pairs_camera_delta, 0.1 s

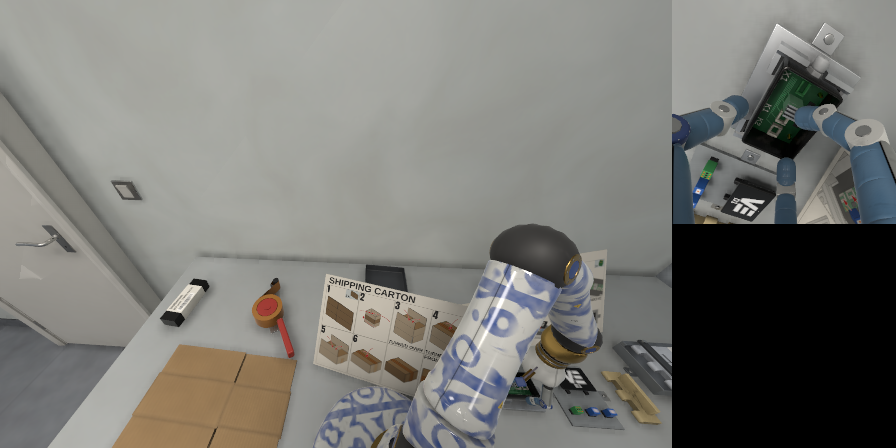R 508 433 619, 3 81 58, 6 -58 81, 52, tips 0 -40 147, 17 9 147, -36 24 148. Base. Camera 1630, 0 -80 -60

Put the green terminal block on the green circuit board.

position x=+30 y=-2 z=-14 rotation rx=+0.5 ry=+4.4 rz=+3.3 grip=-1 index index_x=-1 index_y=+0 index_z=+0 middle middle_x=+0 middle_y=+0 middle_z=+0 | base forward=+0 left=+0 turn_left=+0.0
